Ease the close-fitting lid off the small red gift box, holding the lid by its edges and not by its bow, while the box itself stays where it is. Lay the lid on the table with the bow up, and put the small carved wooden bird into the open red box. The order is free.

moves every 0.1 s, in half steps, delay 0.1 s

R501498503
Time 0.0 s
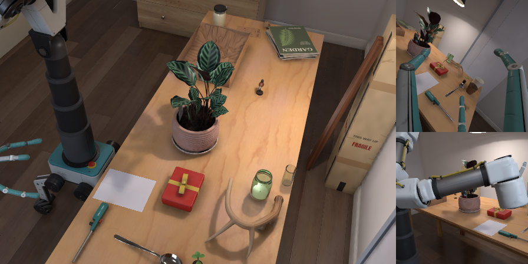C546 R391731434599507514514496401175t500404700i583548700m417548700e290725513

B505499505
B516495516
B528492526
B531491529
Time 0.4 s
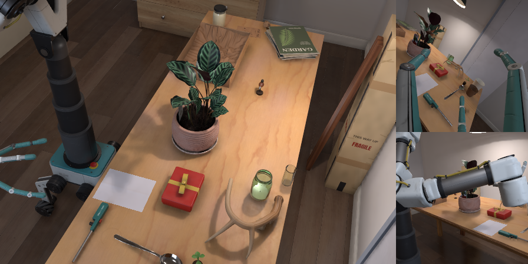C546 R402730432598507518518496402175t500404700i583548700m417548700e299725506

B523494521
hold
hold
hold
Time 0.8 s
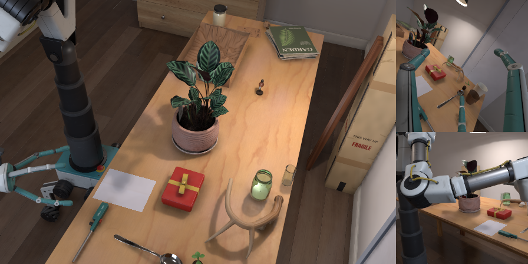C546 R414732428597507522522497402175t500404700i583548700m417548700e308725500

hold
hold
hold
hold
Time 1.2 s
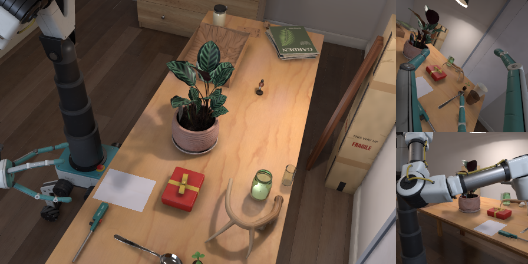C546 R414731430597507521522496402175t500404700i583548700m417548700e307725501

R514508507496496505500 B500500500
R533516516490492511500
R555528526483486519500
R568536530479484524500
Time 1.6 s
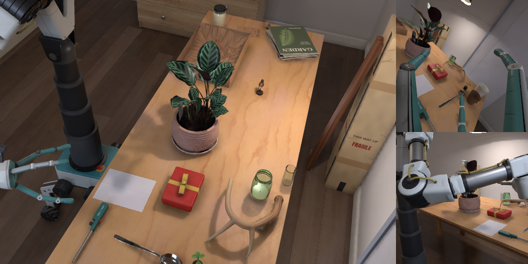C546 R417733432596511524525494403175t500404700i583548700m417548700e308724500

R579544534477482528500
R587546537475480529500
R592546539474478531500
R595546538472478531500e531462424
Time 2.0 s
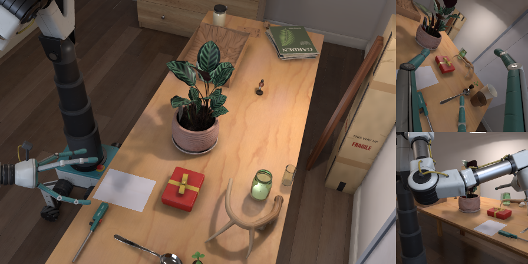C546 R430742438590530532537486408175t500404700i583548700m417548700e310721492

R597546538472480531500
R596546540472480531500
R596544540472480531500
R596544540472480531500
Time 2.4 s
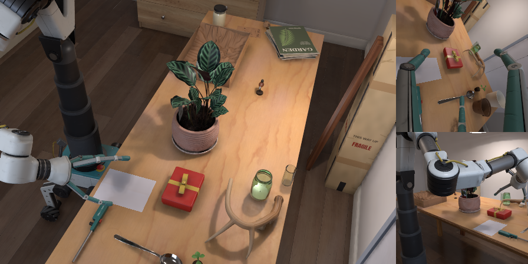C546 R446752445578552536552480417175t500404700i583548700m417548700e316714479

R596544540472480531500
R595544542472480531500
R590540540475482529500
R584538538476484527500
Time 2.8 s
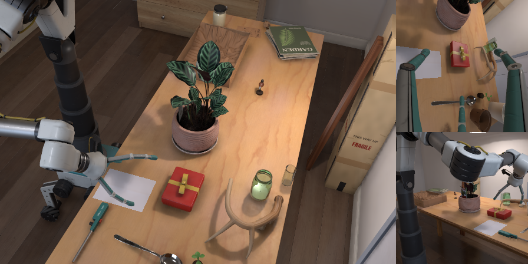C546 R462762452562570535566478428175t500404700i583548700m417548700e330705463

R575536535476484526500
R567534532477484524500e605510478
R565534533479484522500e607562510
R573536538479484524500e622584526
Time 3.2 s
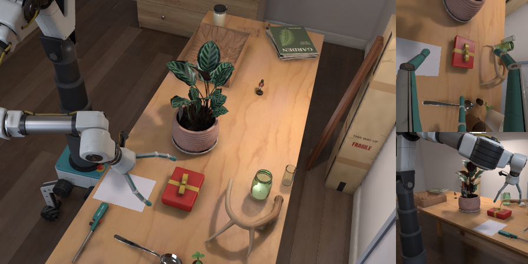C546 R475771457544585529577480440175t500404700i583548700m417548700e353701454

R586538545476482527500e643576533
R594540548473480529500
R595540548473480529500
R590538546473480529500
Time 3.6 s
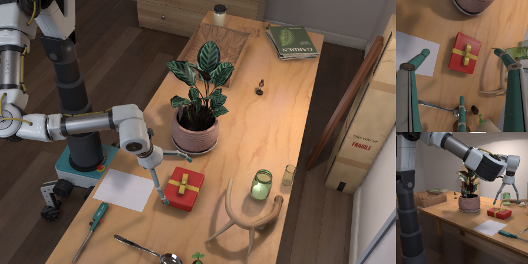C546 R487778463528593522585486450175t500404700i583548700m417548700e372711458

R585536542473482529500
R577534540474482527500
R570532537477484524500
R558526533481486519500
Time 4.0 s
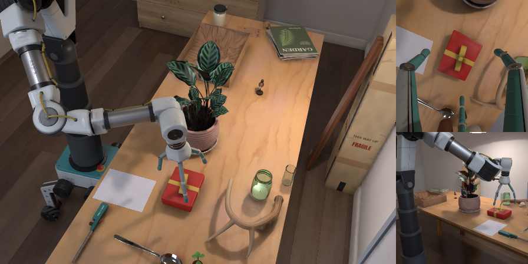C546 R501786469510599509592495462175t500404700i583548700m417548700e399715468

R548522527484488516500
R532514518488492511500
hold
hold
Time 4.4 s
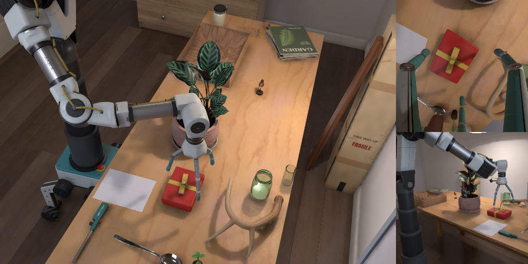C546 R509790473500600500595501469175t500404700i583548700m417548700e417714478

hold
hold
hold
hold
R499494504
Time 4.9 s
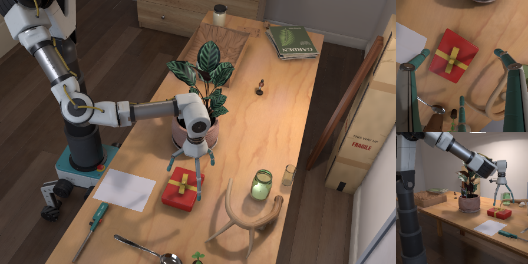C546 R509790472500600500595500469175t500404700i583548700m417548700e417714478

R496494505
R496494505
hold
hold
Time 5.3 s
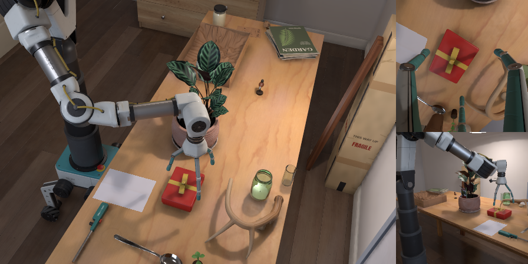C546 R509790473500600500595500469175t500404700i583548700m417548700e417714478

hold
R493516502
R487536500500502500500
R482556498
R482562496
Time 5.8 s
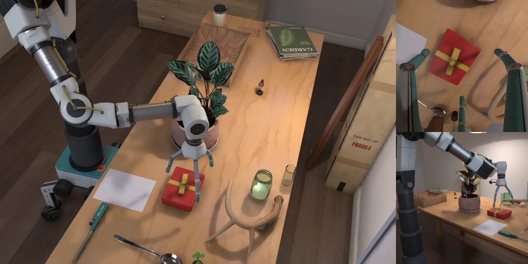C546 R507794473500600500595500468175t500404700i583548700m417548700e416715478

R486562497
R494554500
R502542501
R506530502
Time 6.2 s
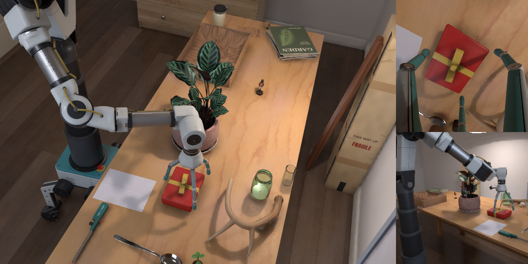C546 R506806472500600500595500468175t500404700i583548700m417548700e415719481

R504516499
hold
hold
hold
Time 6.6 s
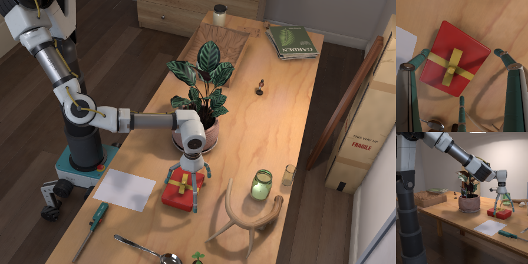C546 R507808471500600500595500468175t500404700i583548700m417548700e417719483

Rt500500499i502501498m498501498
R499498504i494496502m506496502
Rt500501500i492496503m508496503
Rt500504501i492496503m508496503
Ri492496503m508496503
Ri492495502m508495502
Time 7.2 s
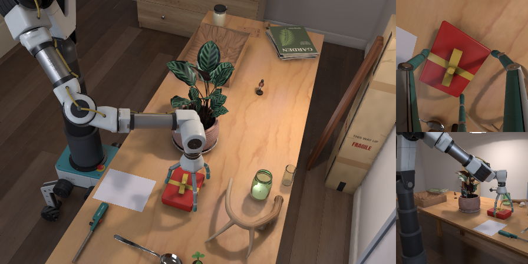C546 R507808471500600500595500468168t500405699i576544702m424544702e417719483

Rt500502500i492495502m508495502
Rt500502500i492495502m508495502
Ri492495502m508495502
Rt500503501i492495502m508495502
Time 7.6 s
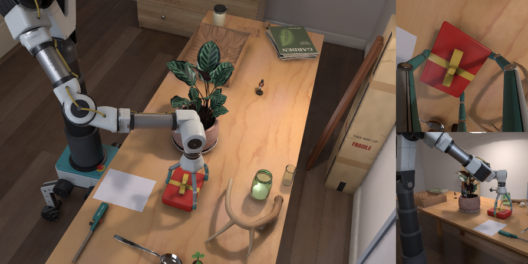C546 R507808471500600500595500468153t500407699i567539704m433539704e417719483

Ri493494501m507494501
Rt500506502i494494501m507494501
Ri496495501m505494501
Ri498496501m503495501
R497494501i499496501m502495501
R499492502
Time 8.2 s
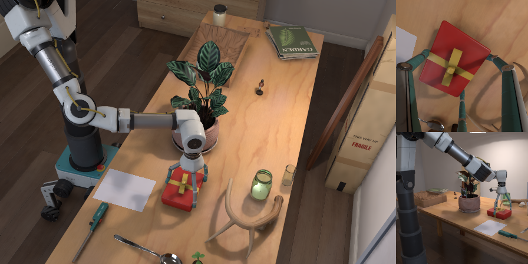C546 R507808471500600500595500468146t500406699i562537706m438537705e417719483

R499488502
R499482502
R497478503
R497476503
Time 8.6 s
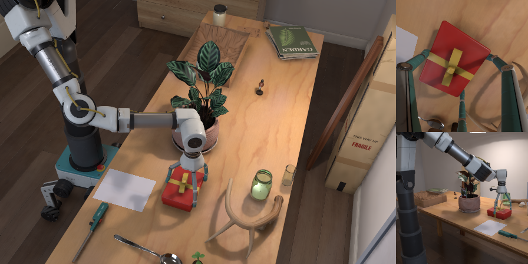C546 R507806471500600500595500468146t500406699i562537706m438537706e416719482

R497474503
R499472502
R497470501
R499470502
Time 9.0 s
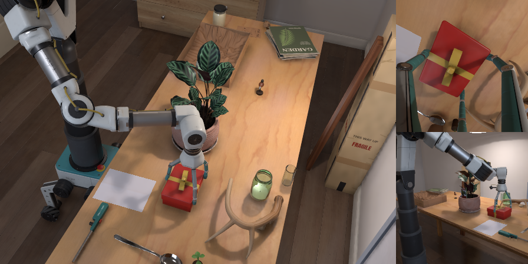C546 R507802471500600500595500468146t500406699i562537706m438537706e416718481

R499472502
R499472502
R499476504
R497478501
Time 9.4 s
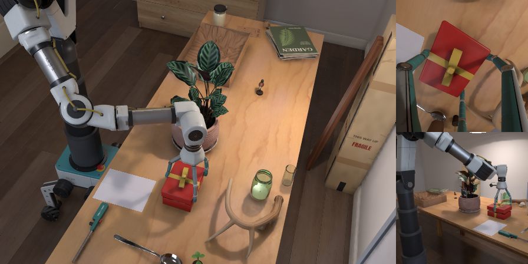C546 R507798471500600500595500468146t500406699i562537706m438537706e415717479

hold
R497490501
hold
hold
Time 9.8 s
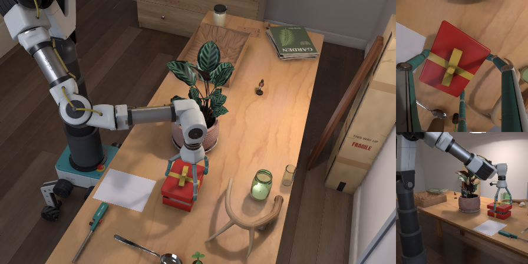C546 R507796471500600500595500468146t500406699i562537706m438537706e415717479

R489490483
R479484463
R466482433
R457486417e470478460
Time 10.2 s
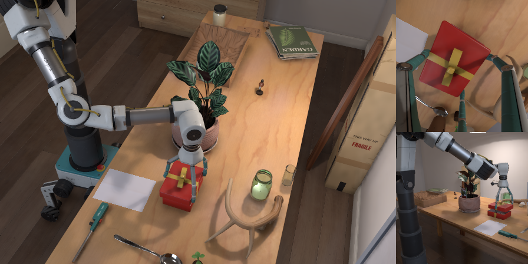C546 R505795467500600500595500468146t500406699i562537706m438537706e414716477

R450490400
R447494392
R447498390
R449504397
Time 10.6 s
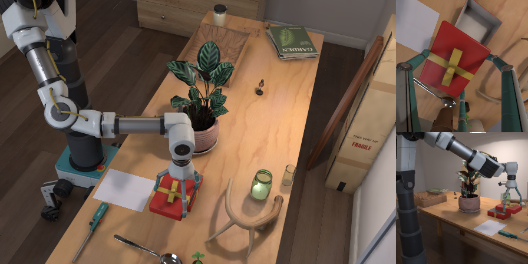C546 R497794449500600500595500468146t500406699i562537706m438537706e408713470

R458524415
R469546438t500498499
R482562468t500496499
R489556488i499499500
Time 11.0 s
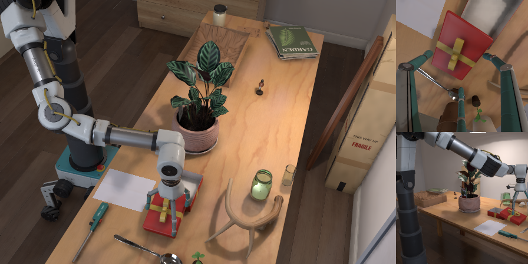C546 R490801434500600501595500468139t500409700i561533706m440532706e405711468

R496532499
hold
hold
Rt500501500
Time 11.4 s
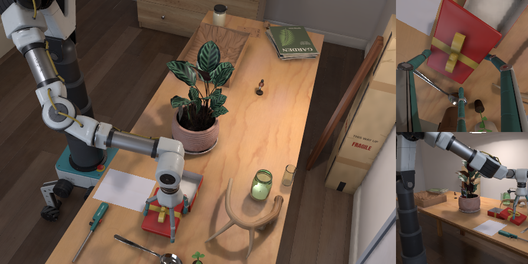C546 R489805434500600500595500468140t500407699i560533706m440532706e406712469

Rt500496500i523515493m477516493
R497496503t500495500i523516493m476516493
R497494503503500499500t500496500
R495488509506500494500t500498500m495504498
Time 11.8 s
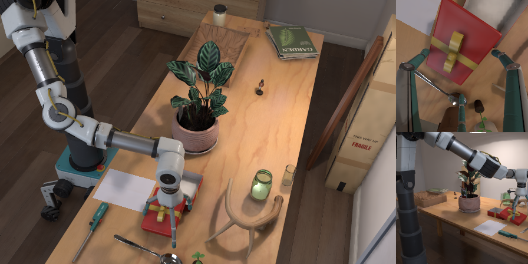C546 R489805434500600500595500468175t500403699i581547700m419546700e406712469

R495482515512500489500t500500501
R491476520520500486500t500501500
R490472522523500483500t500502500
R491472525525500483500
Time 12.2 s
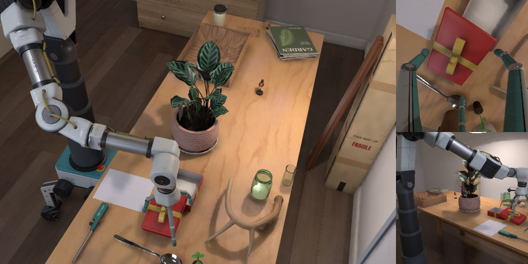C546 R489802436506599509595497468175t500403700i583548699m417548699e402712467

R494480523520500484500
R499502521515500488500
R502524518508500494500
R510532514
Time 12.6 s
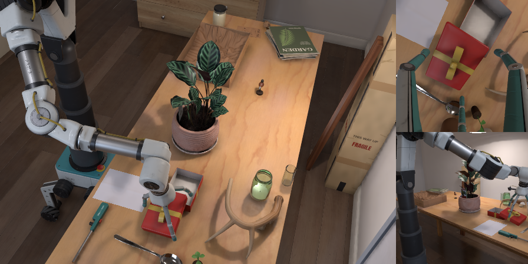C546 R489801440514597520594493467175t500404700i583548699m417548699e396713465

R512526508
R509514505
hold
hold
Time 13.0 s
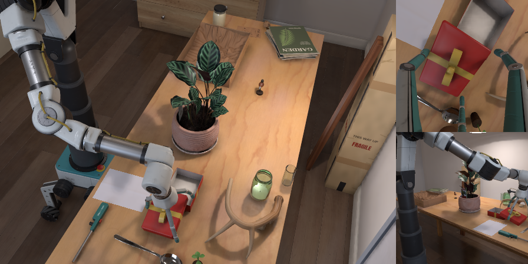C546 R491806442514597521594493467175t500404700i583548699m417548699e400714467

hold
Rt500500499i501500499m499500499
Ri492495503m508495503
Rt500501500i492495503m508495503
Rt500504501i492496503m508496503
Ri492495502m508496502
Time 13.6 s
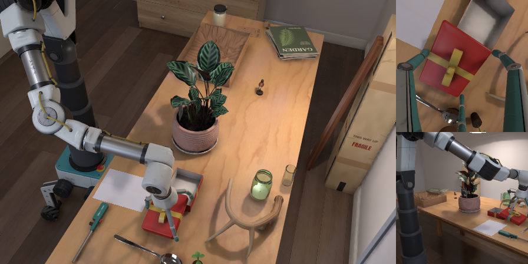C546 R491806442514597521594493467168t500404699i576544702m424544702e400714467

Ri492495502m508495502
Ri492495502m508495502
Rt500502500i492495502m508495502
Ri492495502m508495502
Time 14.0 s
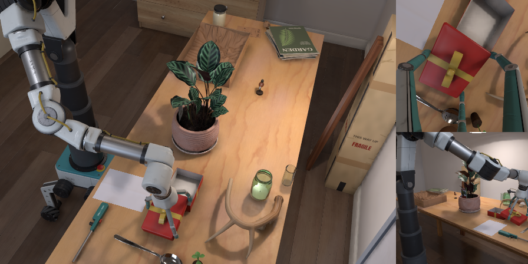C546 R491806442514597521594493467155t500407700i569540703m432539704e400714467

Ri493494502m507496501
Rt500503501m508495502
Rt500505502m508495501
Rt500507502i495495501m506495501
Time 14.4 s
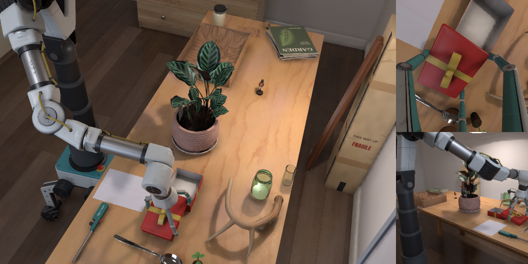C546 R491806442514597521594493467147t500406699i565539705m440535706e400714467

R497496503500500500500
R497494503
R497490501
R494476498t500502501
R493460495497500501500t500503502
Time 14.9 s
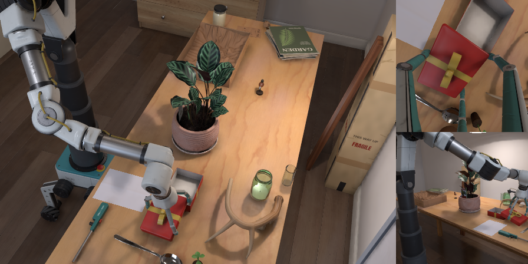C546 R491805442514597521594493467144t500407699i565539705m443534706e399714467

R494452498487500508500t500504502
R498454506476498515500t500507502i497495501m502497500
R504460512469498521500
R506466513469498523500m501497500
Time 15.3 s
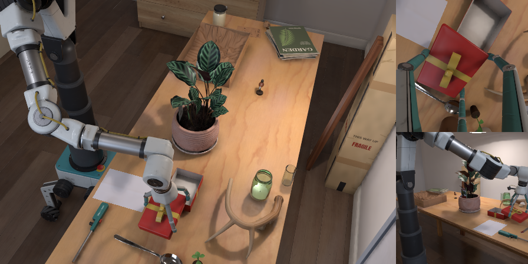C546 R490799441511598515595495468144t500406699i564538705m444533706e398712465

R505476510478500515500
hold
hold
hold
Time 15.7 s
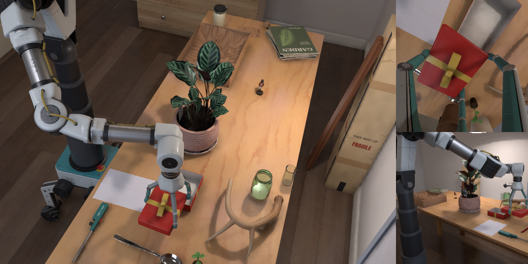C546 R490795441500600500595500469144t500406699i565539705m443534706e402712466

hold
R496500486496496499500
R493508472492492497500
R492528470
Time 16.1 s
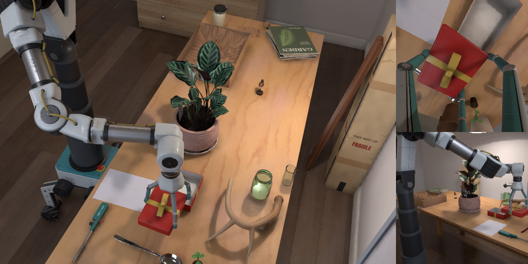C546 R490795440501600499595499470144t500406699i565539705m443534706e401712466

R492548480497494497500
R496558492
R499556497
R499546502498500499500
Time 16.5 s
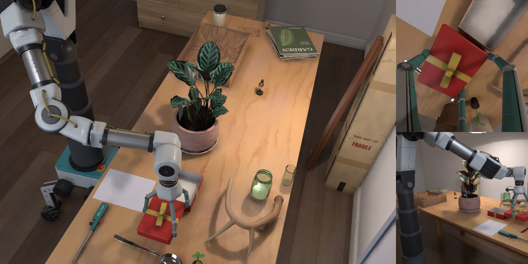C546 R489803435502600498596497473144t500406699i565538705m443534706e402713468

R499536502
R497526501
R497518503
hold
